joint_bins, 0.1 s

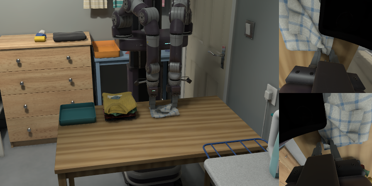R joints -20 51 46 83 2 1 -65, 354 -80 20, -1 0 -100, 99 -11 -1, 31. L joints -25 59 32 88 -3 2 -68, 368 46 20, 0 0 -100, -99 11 0, 30. Torso joints 842. Base. Camera 1984 -522 792, -90 20 -38, 22 97 -1

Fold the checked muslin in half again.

127 123 136 126 129 127 129 83 127 124 133 129 127 126 130 83 127 128 128 128
